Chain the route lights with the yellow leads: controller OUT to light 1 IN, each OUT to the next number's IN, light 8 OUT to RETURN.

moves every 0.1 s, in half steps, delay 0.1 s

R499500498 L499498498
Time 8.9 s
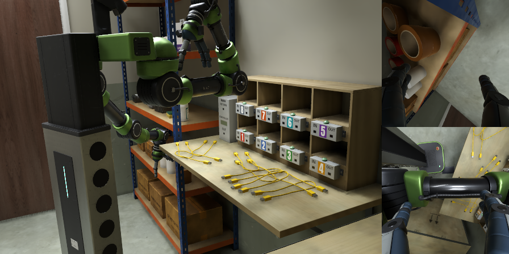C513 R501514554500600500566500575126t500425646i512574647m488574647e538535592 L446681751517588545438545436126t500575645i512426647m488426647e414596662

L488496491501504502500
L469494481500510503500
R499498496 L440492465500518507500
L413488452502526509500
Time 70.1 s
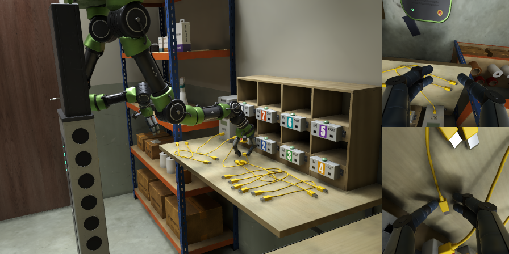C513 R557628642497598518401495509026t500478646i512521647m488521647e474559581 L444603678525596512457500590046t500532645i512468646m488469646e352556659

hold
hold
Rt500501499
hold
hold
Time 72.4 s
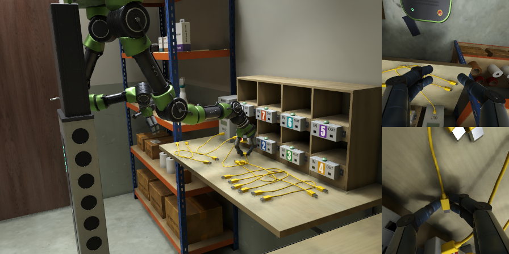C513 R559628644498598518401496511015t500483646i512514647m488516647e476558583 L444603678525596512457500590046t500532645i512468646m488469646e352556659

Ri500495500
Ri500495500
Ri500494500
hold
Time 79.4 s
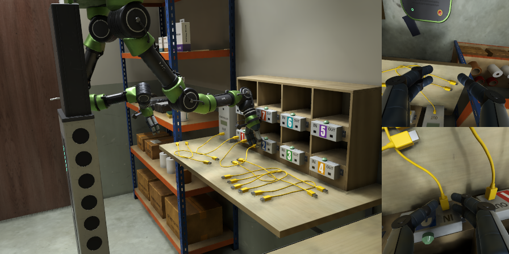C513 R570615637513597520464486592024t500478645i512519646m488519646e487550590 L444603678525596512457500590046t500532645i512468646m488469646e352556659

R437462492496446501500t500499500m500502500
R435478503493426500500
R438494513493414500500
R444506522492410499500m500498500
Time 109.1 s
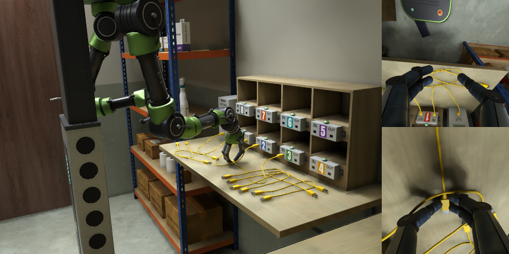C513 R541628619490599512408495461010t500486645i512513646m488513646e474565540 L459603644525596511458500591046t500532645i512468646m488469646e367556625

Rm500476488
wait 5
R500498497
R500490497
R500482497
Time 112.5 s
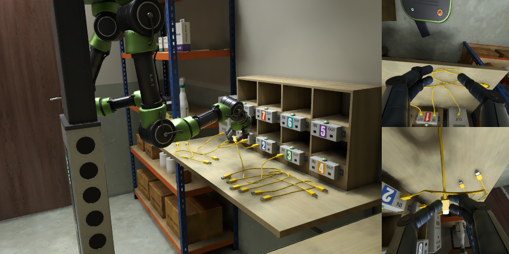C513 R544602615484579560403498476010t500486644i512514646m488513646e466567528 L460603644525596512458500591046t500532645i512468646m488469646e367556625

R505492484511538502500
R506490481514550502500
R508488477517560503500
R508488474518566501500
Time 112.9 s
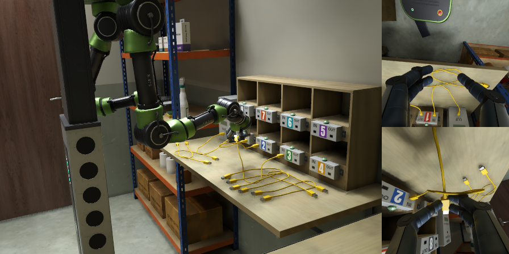C513 R545601613495575566400498494010t500486644i512514646m488513646e461567524 L460603644525596511458500591046t500532645i512468646m488469646e367556625

R510488473518570501500
R513490473514572502500t500522489i500482492m500481492
R515490477510574503500
R516492478504574502500t500525487i500480491m500479490
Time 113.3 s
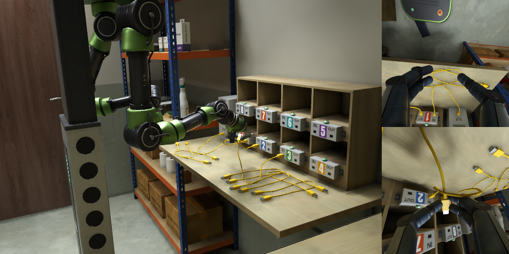C513 R547599609521568570406495533010t500486644i512514646m488513646e454567519 L459603644525596512458500591046t500532645i512468646m488469646e367556625

R516494478500574503500t500528485i500478490m500477489
R519498479496572505500t500529484i500477489m500476488
R525508487489570513500
R532520496484562522500t500528484i500476489
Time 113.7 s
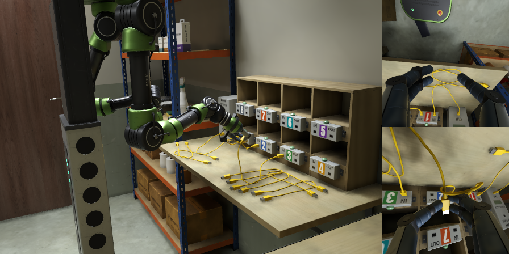C513 R550599605545568558425493566009t500487644i512514646m488513646e457567520 L459603644525596512458500591046t500532645i512468646m488469646e367556625

R538534512476540538500
R542544526472516553500
R546548536469500563500
R551546542470494564500
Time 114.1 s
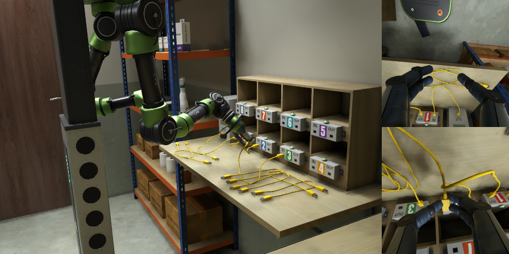C513 R557604605546582533452492587009t500487644i512514646m488513646e469566535 L459603644525596512458500591046t500532645i512468646m488469646e367556625

R559542546474496556500
R563536545480498544500
R557526540487498529500
R544518530491498519500
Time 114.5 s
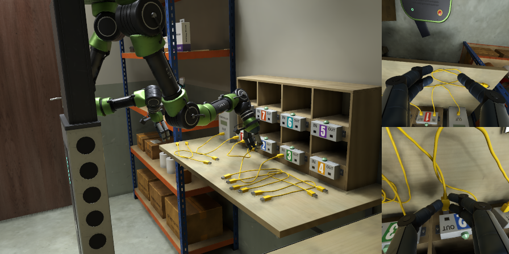C513 R566613612514597520453489588009t500487644i512514646m488513646e490557555 L460603644525596512458500591046t500532645i512468646m488469646e367556626

R526510515496500511500
hold
Rt500526486i500478490m500477490
R499498498t500521490i500482492m500482492
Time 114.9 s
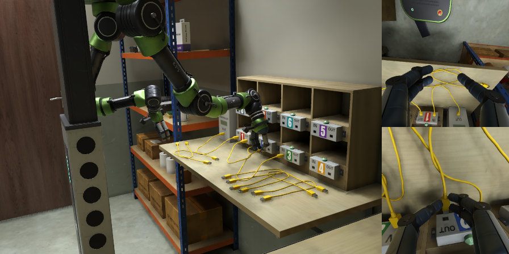C513 R572615616505599516454488588009t500487644i512514646m488513646e500549563 L460603644525596512458500591046t500532645i512468646m488469646e367555626

Rt500520491i500483493
hold
hold
R506498501500498497500
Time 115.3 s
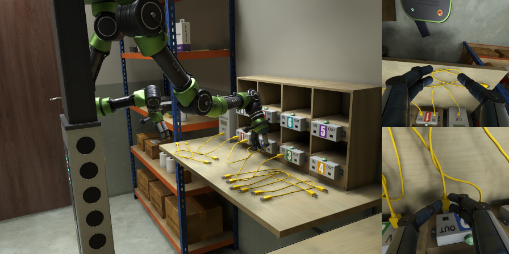C513 R572615616505599516454488588010t500487644i512514646m488513647e500549563 L460603644525596511458500591046t500532645i512468646m488469646e367555626

R512500503501498494500
R518500504500498493500
R516500505
R516498505
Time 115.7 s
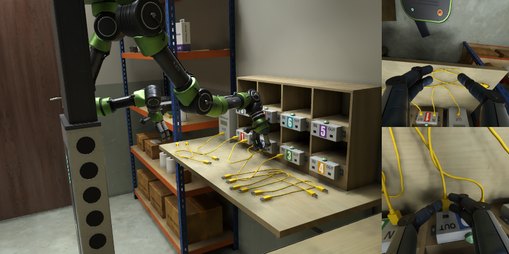C513 R574616617508598516453489588010t500487644i512514646m488513647e500548563 L460603644525596511458500591046t500532645i512468646m488469646e367555626

R514498505
R512498503
R510498503
R507498502
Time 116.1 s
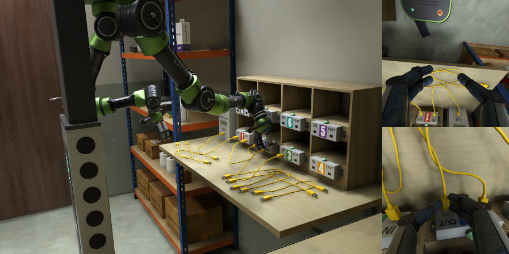C513 R577616618508598516453490588010t500487644i512514646m488513646e502546565 L460603644525596511458500591046t500532645i512468646m488469646e367555626

Rt500524488i500480491m500480491
Rt500526486i500478490m500478490
Rt500529483i500476488m500475488
Rt500528484
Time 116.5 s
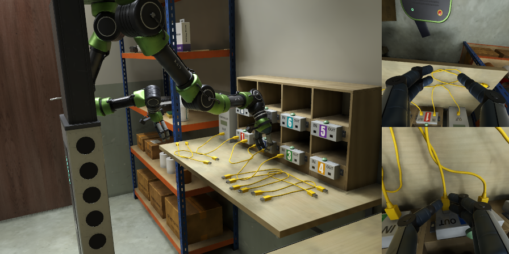C513 R577616618508598516453490588009t500487644i512514646m488513646e503545566 L459603644525596512458500591046t500532645i512468646m488469646e367556625

hold
R506498501
R510498503
R514498505
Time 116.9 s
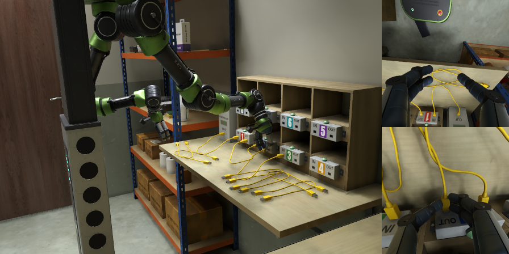C513 R578616619508598516453490588009t500487644i512514646m488513646e503545566 L460603644525596511458500591046t500532645i512468646m488469646e367556625

R515496507
R518498507
R520498507
R519498509
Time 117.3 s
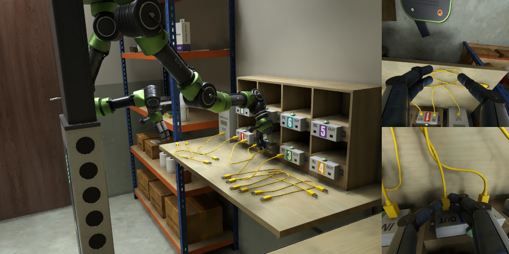C513 R579616619508598516453490588009t500487644i512514646m488513646e505543567 L459603644525596512458500591046t500532645i512468646m488469646e367556625

hold
hold
hold
R506498501t500515493i500487495m500487495
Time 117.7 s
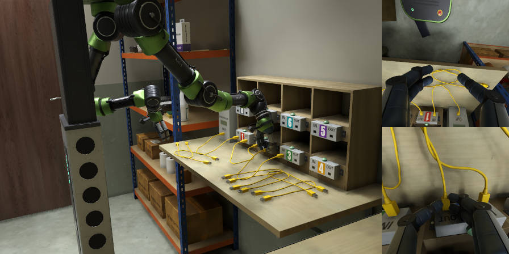C513 R579616619508599515453490588009t500487644i512514646m488513646e506542568 L459603644525596512458500591046t500532645i512468646m488469646e367556625

R498498497t500499500i500499500m500499500
Rt500499500i500501500m500501500
R496498498t500498500i500503500m500503500
Rt500497500i500504500m500504500
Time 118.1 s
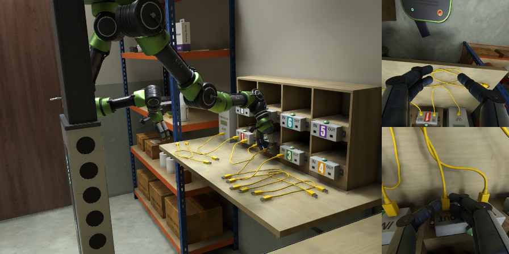C513 R579616619508598516453490588013t500485644i512516647m488515647e505543567 L460603645525596511458500591046t500532645i512468646m488469646e367556625

R492494496502500499500t500492500i500508500m500510500
R482480489504504495500t500482501i500514500m500519500
R465464479510512490500t500486501m500519499
R452458466519530481500t500492501m500509500
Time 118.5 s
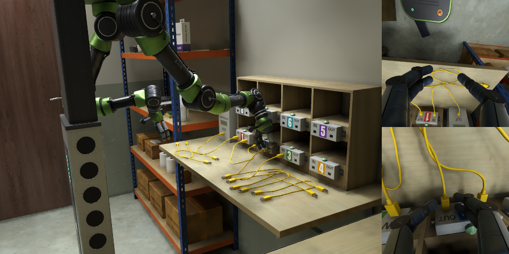C513 R578614619510598517454489588037t500473645i512526647m488527647e503545566 L460603645525596511458500591046t500532645i512468646m488469646e367555626

R443462453528550477500m500501500
R444476447537566476500
R449490444544576475500m500498500
R454502444547582480500
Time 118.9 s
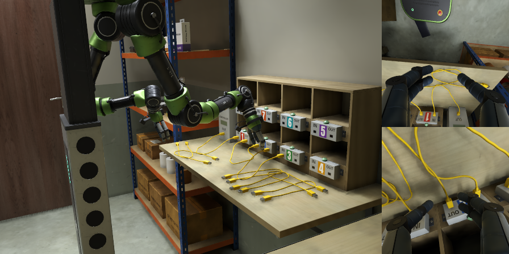C513 R569608612530592527478479595046t500468646i512531647m488532647e490557554 L459603644525596511458500591046t500532645i512468646m488469646e367555626

R459506444548584487500
R460508445549584496500
R460508445548584504500
R459508444547586513500
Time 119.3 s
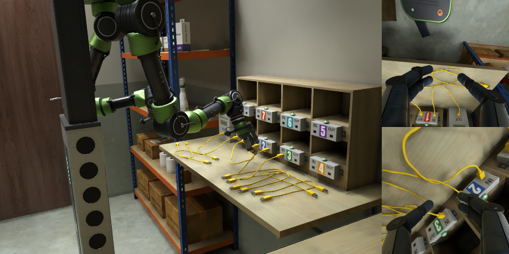C513 R563608604550581531517456588046t500468646i512531647m488531647e477564541 L460603644525596511458500591046t500532645i512468646m488469646e367556625

R459506444546586518500
R460506442545584524500
R460506442543584528500
R460506442541582532500
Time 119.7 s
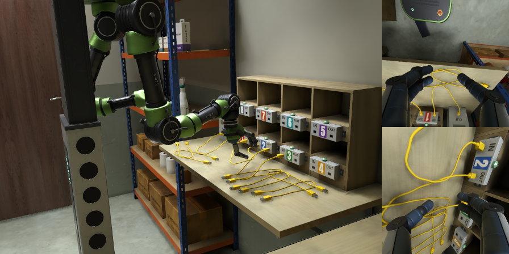C513 R555610593558578525563438548046t500468646i512531647m488531647e470566533 L460603644525596511458500591046t500532645i512468646m488469646e367556625

R460506442539582533500
R461506444539582536500
R463506443537584537500
R463506443533584538500
